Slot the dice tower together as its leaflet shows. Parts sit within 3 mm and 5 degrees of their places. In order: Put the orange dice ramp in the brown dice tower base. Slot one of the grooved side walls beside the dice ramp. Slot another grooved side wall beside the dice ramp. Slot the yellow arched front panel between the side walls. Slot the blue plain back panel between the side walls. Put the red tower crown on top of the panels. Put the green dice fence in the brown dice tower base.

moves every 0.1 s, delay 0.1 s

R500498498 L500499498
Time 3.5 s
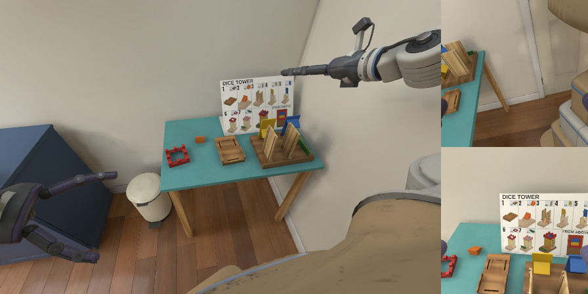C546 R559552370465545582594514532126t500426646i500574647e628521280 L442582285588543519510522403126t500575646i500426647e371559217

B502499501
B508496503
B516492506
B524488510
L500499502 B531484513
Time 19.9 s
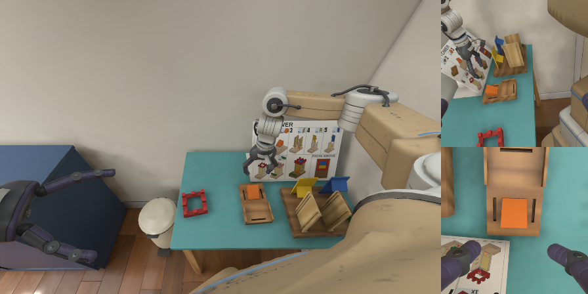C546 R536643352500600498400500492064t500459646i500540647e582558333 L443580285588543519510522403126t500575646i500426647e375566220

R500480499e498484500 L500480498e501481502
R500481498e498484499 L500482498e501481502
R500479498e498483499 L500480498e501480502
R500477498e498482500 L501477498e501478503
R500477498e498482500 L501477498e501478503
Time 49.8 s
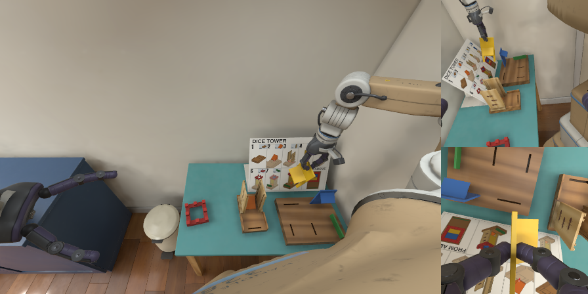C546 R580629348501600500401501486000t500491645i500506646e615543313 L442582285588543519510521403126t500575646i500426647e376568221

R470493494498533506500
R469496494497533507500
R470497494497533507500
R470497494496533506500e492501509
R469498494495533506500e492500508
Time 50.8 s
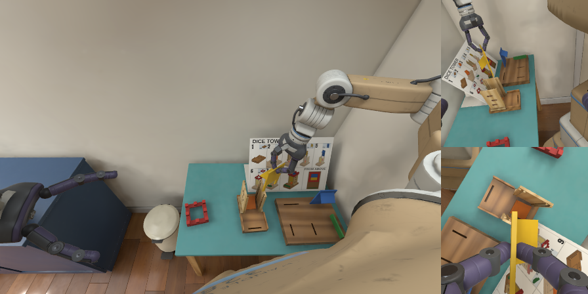C546 R547626343479598498454492589000t500491645i500506646e607545320 L442582285588543519510521403126t500575646i500426647e376568221

R474498495492528505500
R484503496495518503500
R494508497
R500509498
R500506499
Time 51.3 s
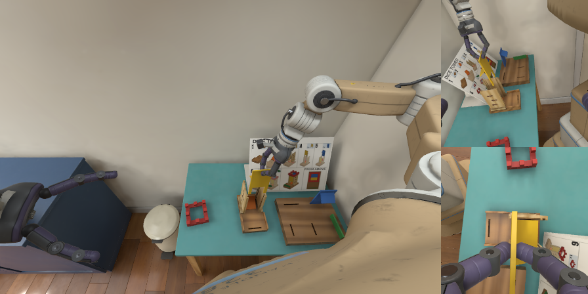C546 R537628342472596497491500600000t500491645i500506646e604548323 L442582285588543519510522403126t500575646i500426647e376568221

R500503498
R500501498
hold
hold
hold
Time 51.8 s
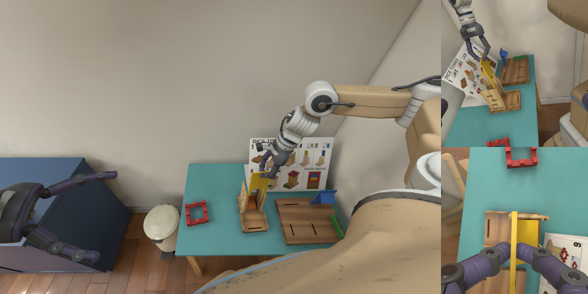C546 R537630342471596497491500600000t500491645i500506646e604548323 L442582285588543519510522403126t500575646i500426647e376568221

R500499499
hold
R500501498
R500502498
R500503499
R500505499
R500506498
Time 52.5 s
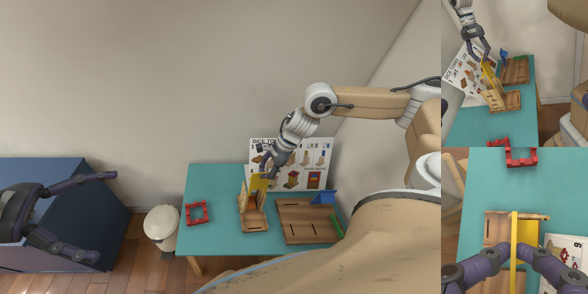C546 R537632342471596497491500600000t500491645i500506646e604549323 L442582285588543519510522403126t500575646i500426647e376568221

R500505498
R500503498
hold
hold
hold
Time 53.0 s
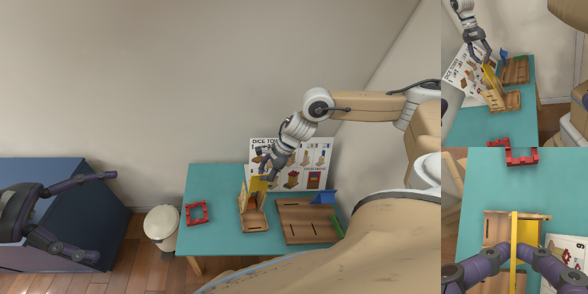C546 R537635342471596497491500600000t500491645i500506646e604550323 L442582285588543519510522403126t500575646i500426647e376568221

R501505498
R501512497
R501519497
R501523497
R500527498e493510503
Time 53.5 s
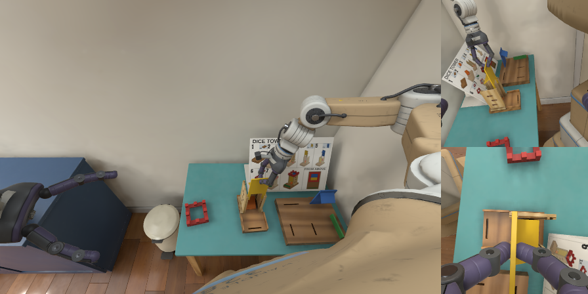C546 R538641341472596497491500600000t500491645i500506646e603552323 L442582285588543519510522403126t500575646i500426647e376568221

R500529498e492511503
R500529499e491513503
R500529498e491514502
R499528498
R500527498
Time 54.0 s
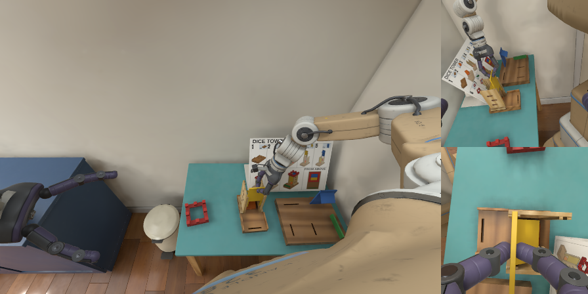C546 R537660341472596497491500600000t500491645i500506646e598560324 L442582285588543519510522403126t500575646i500426647e376568220

R500524499
R500521499
R500516498
R500512498
R500508498
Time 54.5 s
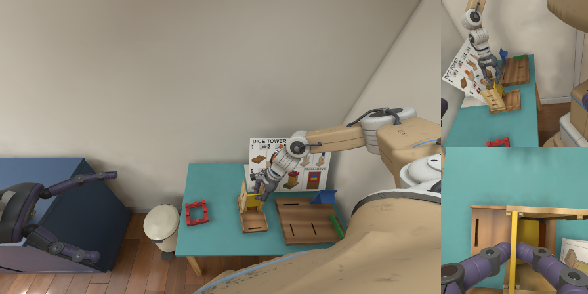C546 R537670341471596497491500600000t500491645i500506646e595566324 L442582285588543519510522403126t500575646i500426647e376568220

R500505498
hold
R500499499
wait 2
Rt500511495i500485493
R500498498t500504499i500495498
Rt500499500i500501500
R500496499t500497500i500503500
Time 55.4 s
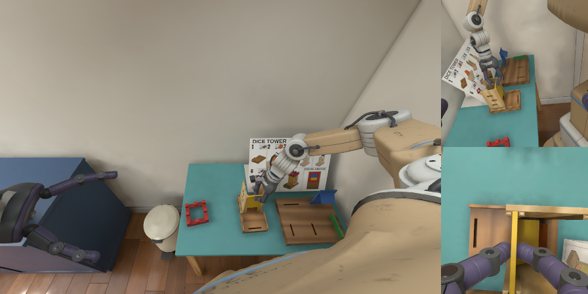C546 R537672341471596497491500600001t500490646i500508647e594567324 L442582285588543519510522403126t500575646i500426647e376568221

R501483499t500495500i500504500
R506469499t500485500i500516499
R522470501501500498500t500488500
R539480503500501496500t500492500i500511500
R549490504500501495500
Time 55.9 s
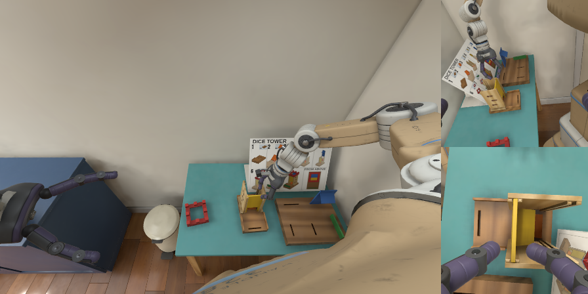C546 R544662342473596498491499600028t500477646i500521646e600561323 L443582285589543519510522403126t500575646i500426647e376568221

R553495504500501494500
R553498504500501494500
R552499504500501495500
R552499504501501495500
R553499503501501494500
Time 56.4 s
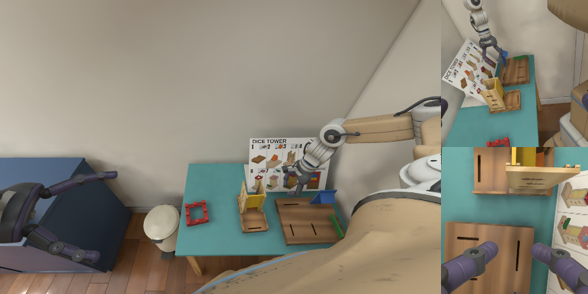C546 R575661345483599499494500600031t500476646i500523646e612553315 L442582285588543519510521403126t500575646i500426647e376568221

R551499503500501494500
R552499503500501494500
R552498504501501495500
R552499504501501495500
R549501503501501495500
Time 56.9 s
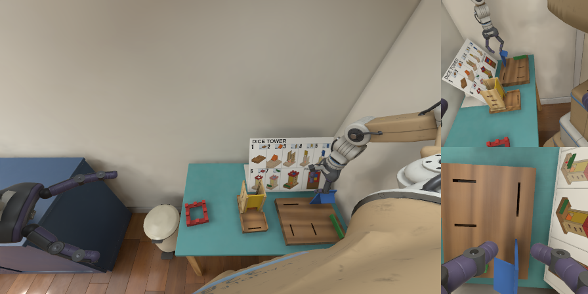C546 R600661348492600500495499600031t500476646i500523646e615550312 L442582285588543519510522403126t500575646i500426647e376568221

R544504503501500495500
R535509502501500495500
R524512501501501496500
R512508500
R504502499
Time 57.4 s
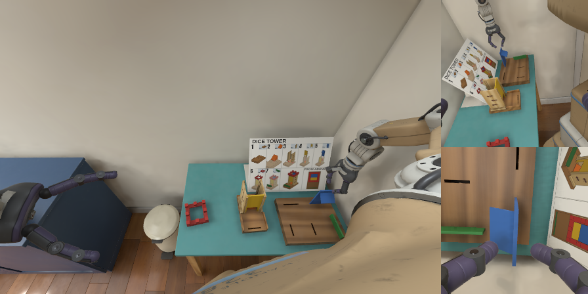C546 R619666350499600501496499600031t500476646i500523646e614553312 L442582285588543519510521403126t500575646i500426647e375568221

hold
hold
R498507499500500499500t500504500i500495500
R498516499
R498519499t500504500
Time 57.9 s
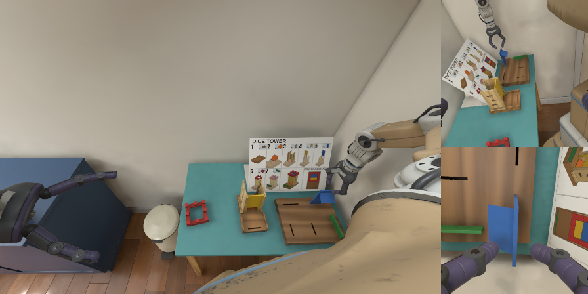C546 R619670350500600501496499600025t500479646i500521646e612556313 L442582285588543519510522403126t500575646i500426647e375568221

R500516498t500504500i500495500
R500510498t500504500i500495500
R499505498t500504500
R499501499t500504500i500495500
Rt500504500i500495500
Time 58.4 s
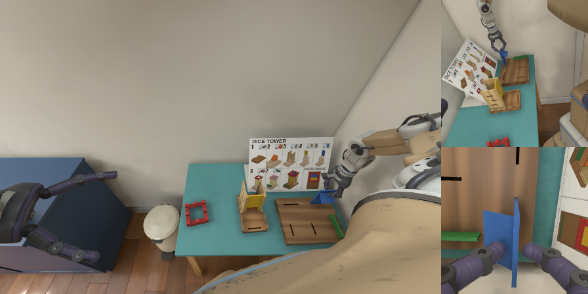C546 R619675350500600501496499600015t500484646i500515646e609561314 L442582285588543519510522403126t500575646i500426647e375568221

R500499498t500504500i500495500
Rt500504500i500495500
Rt500504500i500495500
Rt500504500i500495500
Rt500504500i500500499
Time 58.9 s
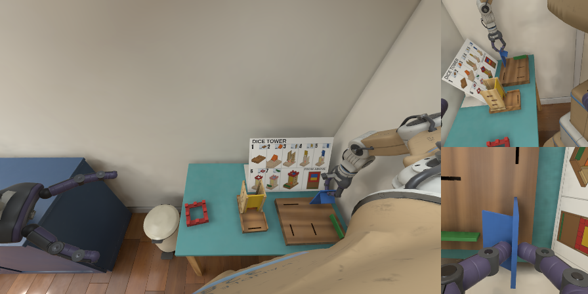C546 R619676350500600501496499600003t500490646i500509647e609562314 L442582285588543519510522403126t500575646i500426647e375568221

R499496498t500503499i500494498
R499486498t500508496i500486493
R499474499t500512493i500477488
R496460499500499500500t500513493i500477488
R490452499t500511494
R478453500t500512494
